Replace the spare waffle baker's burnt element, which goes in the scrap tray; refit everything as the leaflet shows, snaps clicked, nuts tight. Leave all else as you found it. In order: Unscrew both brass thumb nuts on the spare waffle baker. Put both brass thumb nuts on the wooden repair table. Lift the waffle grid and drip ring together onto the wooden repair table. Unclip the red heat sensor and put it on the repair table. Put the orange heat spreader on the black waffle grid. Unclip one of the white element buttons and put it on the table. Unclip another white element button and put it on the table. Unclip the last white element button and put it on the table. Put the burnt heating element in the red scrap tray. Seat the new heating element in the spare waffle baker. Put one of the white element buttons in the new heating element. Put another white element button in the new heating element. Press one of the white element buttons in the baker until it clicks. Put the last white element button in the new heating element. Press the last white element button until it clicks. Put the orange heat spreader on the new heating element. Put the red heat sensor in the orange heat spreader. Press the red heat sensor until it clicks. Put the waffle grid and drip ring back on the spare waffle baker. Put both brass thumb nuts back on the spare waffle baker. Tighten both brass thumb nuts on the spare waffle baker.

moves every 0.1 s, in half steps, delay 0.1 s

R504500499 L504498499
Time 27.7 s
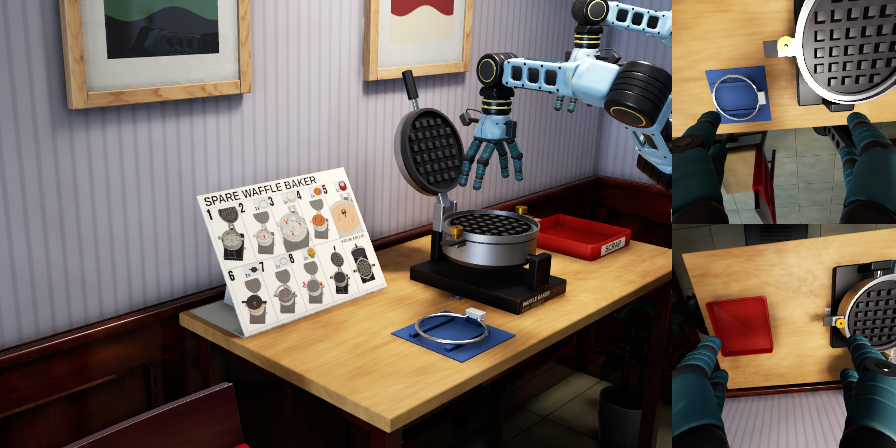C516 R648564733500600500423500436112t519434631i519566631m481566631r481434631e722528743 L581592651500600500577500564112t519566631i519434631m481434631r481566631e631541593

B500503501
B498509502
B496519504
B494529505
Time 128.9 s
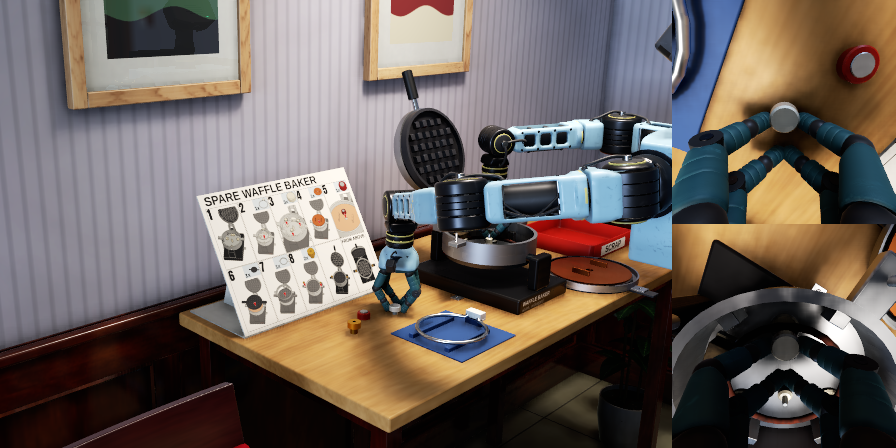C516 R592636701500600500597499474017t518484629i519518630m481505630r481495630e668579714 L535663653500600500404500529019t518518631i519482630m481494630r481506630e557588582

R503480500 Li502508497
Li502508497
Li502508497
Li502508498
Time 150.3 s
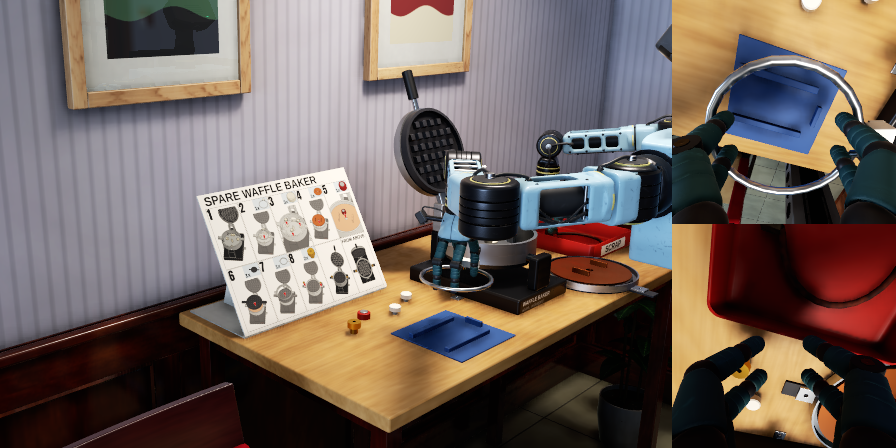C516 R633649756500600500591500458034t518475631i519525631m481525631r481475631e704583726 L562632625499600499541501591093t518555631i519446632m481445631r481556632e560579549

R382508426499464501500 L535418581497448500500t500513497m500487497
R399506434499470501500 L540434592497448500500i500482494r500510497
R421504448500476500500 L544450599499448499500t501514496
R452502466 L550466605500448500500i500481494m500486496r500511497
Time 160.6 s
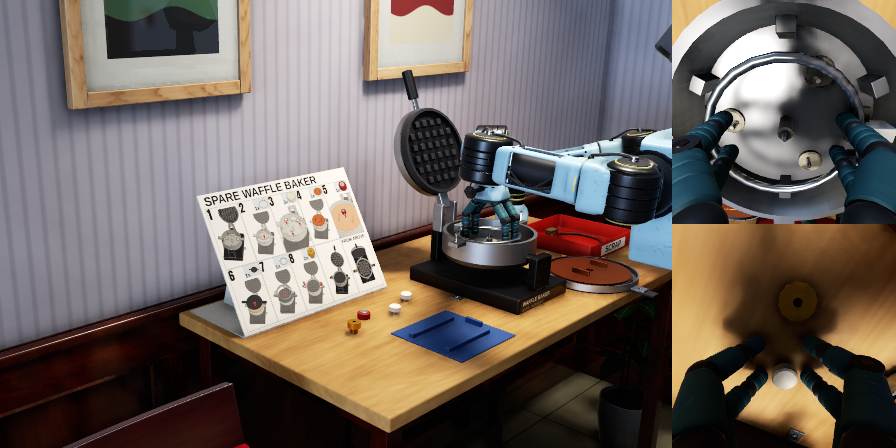C516 R614663744500600500598500478032t518476631i519524631m481524631r481476631e686590722 L590635691504600497430505571095t518556632i519445632m481446632r481555632e572576618

L497520500t501514495i500487496m500472489r500521492
L499522499t501515495
L500520497i500486495m500471488r500522492
L500514497i500485495m500470488
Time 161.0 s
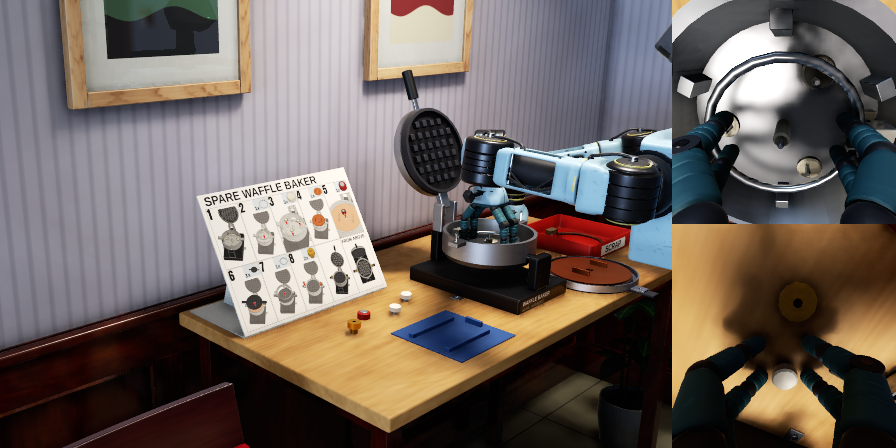C516 R614663744500600500598500478032t518476631i519524631m481524631r481476631e686590722 L589638692504600495430506571095t518556631i519445632m481446632r481555632e573577619

L503510497t502515495i500484495m500469487
Lt502515495r500523491
Lt502516495i500483495m500468486
L500504497i500482494m500467486r500524491
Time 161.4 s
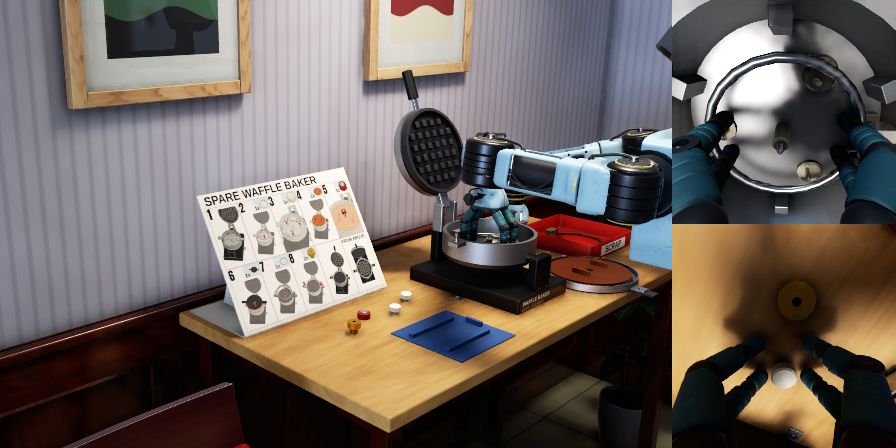C516 R614663744500600500598500478032t518476631i519524631m481524631r481476631e685590722 L589639692503600496430505571095t519557631i519446632m481446632r481556632e573578619

Lm500466485
Li500481494
L500500497i500480493m500465484r500525490
L500494497t501517494m500464484
L501490496i500479493m500463483
L503486494i500478492r500526489
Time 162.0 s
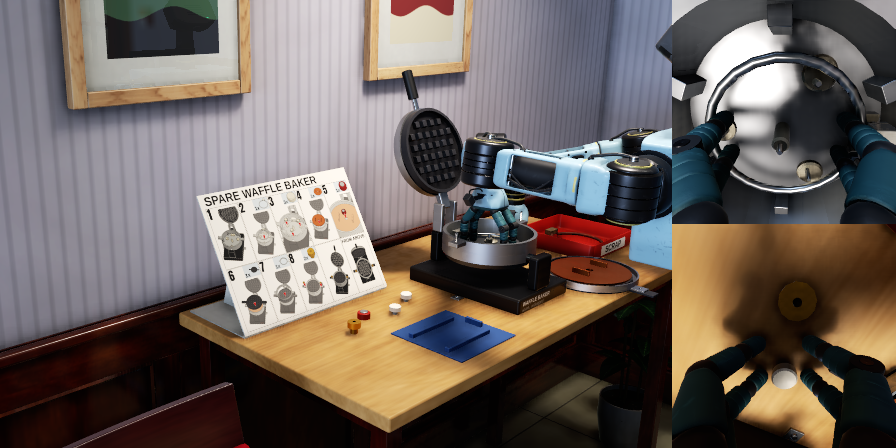C516 R613663744500600500598500478032t518476631i519524631m481524631r481476631e685590722 L589639692503600496430505571095t519557632i519445632m481446632r481556632e573577619

Lm500462482
L504490493i500477491m500462481
Lt501518493m500461480r500527488
Li500476491r500528488
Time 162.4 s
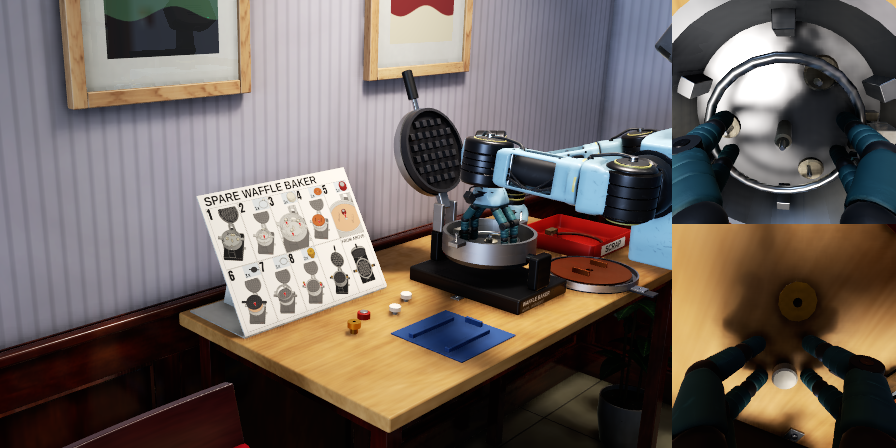C516 R614663744500600500598500478032t518476631i519524631m481524631r481476631e686590722 L590638691504600495430506571095t519556632i519445632m481446632r481555632e573577619

Lt501519493m500460480
Li500476491r500529488
Li500476490m500460479r500530487
Lt502521492i500475490r500531487
Li500475489r500531486
Lm500459478r500532486
L500500497t501522492i500474489
L501502499t501522491r500533485
L501504499m500458477r500533484
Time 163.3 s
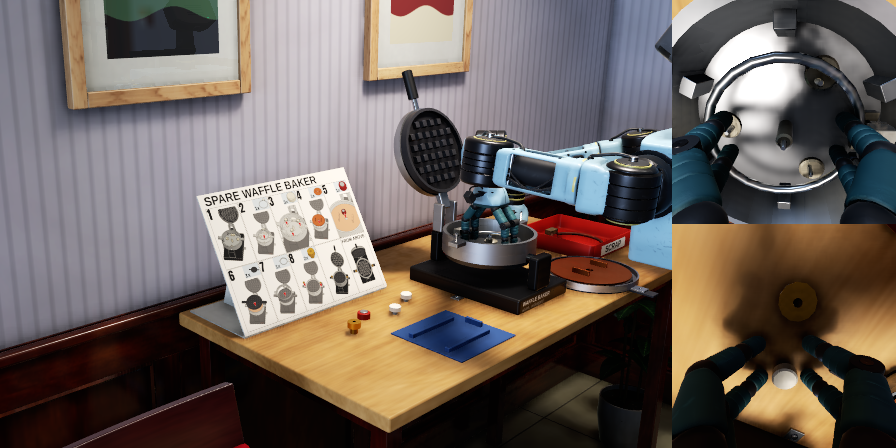C516 R614663744500600500598500478032t518476631i519524631m481524631r481476631e686590722 L590638691504600495430506571095t519556632i519445632m481445632r481555632e573577619

L501506499t502523491i500473489r500534484
L500508497i500472488m500458476
L500508497m500457476r500535483
L500508497t502524491
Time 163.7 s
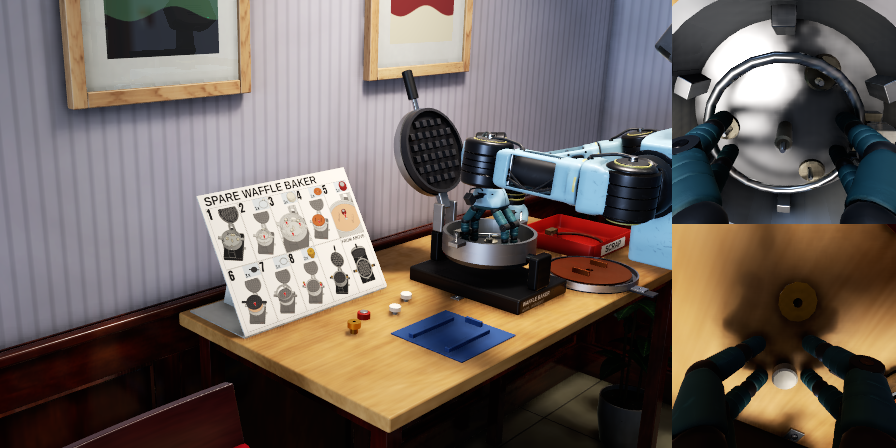C516 R614663744500600500598500478032t518476631i519524631m481524631r481476631e686590722 L590639691504600495430506571095t519556631i519445632m481445632r481555632e573578619

L500506497t502524490i500471487m500457476r500536482
Lt501525490
Li500470487r500537482
Lr500537481
